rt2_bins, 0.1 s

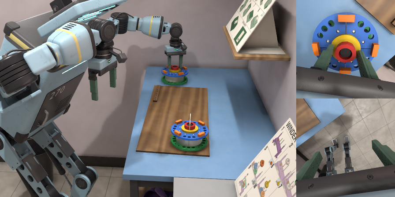R 410 -175 313, 0 0 -100, 0 -100 0, 110. L 330 723 89, 0 0 -100, -77 -64 0, 52. Base. Camera 1046 -1215 841, -38 83 -42, 91 41 0

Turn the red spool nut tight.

0 128 128 128 128 128 128 0 128 129 128 128 128 169 135 128 128 128
